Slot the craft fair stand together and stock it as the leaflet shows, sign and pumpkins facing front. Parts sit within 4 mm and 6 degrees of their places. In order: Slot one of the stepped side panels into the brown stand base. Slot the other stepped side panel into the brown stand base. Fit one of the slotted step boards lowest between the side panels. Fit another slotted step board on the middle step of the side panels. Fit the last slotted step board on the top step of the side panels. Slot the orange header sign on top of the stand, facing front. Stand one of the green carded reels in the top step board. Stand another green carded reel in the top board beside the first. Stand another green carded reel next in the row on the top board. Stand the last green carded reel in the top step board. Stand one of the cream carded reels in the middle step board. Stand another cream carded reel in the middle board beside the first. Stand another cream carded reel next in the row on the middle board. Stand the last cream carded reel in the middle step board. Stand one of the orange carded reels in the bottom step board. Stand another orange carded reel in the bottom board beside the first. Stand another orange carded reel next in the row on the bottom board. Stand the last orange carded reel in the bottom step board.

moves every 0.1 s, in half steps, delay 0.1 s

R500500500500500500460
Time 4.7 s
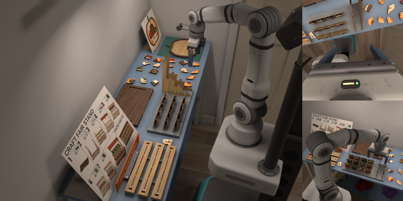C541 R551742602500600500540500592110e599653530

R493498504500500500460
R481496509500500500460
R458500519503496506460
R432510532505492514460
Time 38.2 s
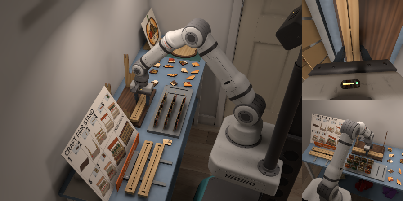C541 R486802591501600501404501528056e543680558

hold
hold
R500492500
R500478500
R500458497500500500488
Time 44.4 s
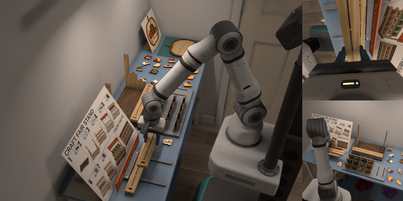C541 R498781510500600501404500528041e565660519

R486466604
R483468607
R480474607
R479478608
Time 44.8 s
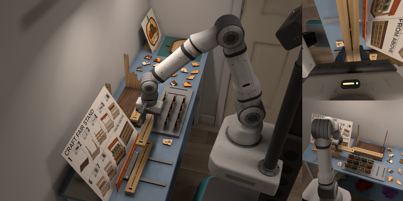C541 R495775532500600501404500528041e568659527

R476482608
R474484609501500499500
R471488609
R470492607
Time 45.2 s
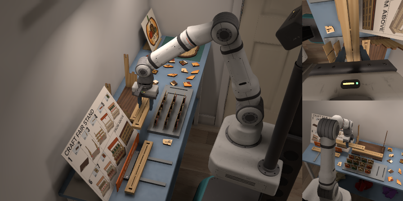C541 R490771554501600501404500528041e564661534

R469496606
R466500606
R465508604
R463514603
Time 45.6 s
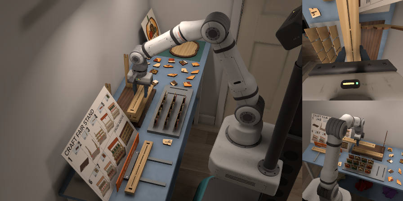C541 R484771575501600501404500528041e557666544

R464526597
R466540587
R476552560
R486556532
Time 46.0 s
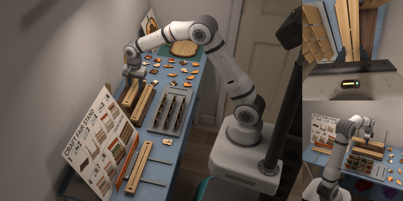C541 R477779593501600501404501528041e547675554

R494546511
R498534504
R500522500
R501512499
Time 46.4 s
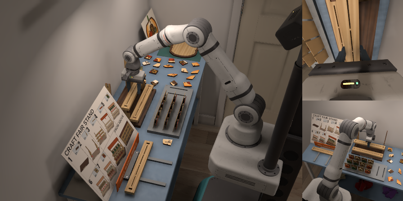C541 R476786595501600501404500528041e544679557

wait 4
R500500500
hold
hold
hold
R497500500
R496500501
